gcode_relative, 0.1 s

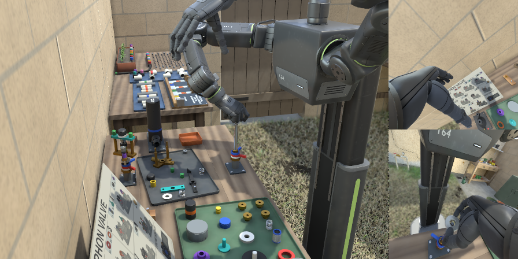R 287 -70 1042, -26 -27 -93, -71 70 -1, 16, tips 14 18 90, 14 58 92, 5 37 56, -9 35 49, -18 34 45. L 542 341 1383, 0 0 -100, -100 0 0, 81, tips 13 10 103, 18 -89 104, 3 -90 105, -11 -90 102, -24 -88 86. Base. Camera 745 993 1522, -25 -88 -40, -96 28 -3

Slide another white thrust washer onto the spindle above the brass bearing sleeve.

T1 G91 G1 X0.0 Y-0.1 Z-3.3 A0.0 B0.0 C0.0 S13.8
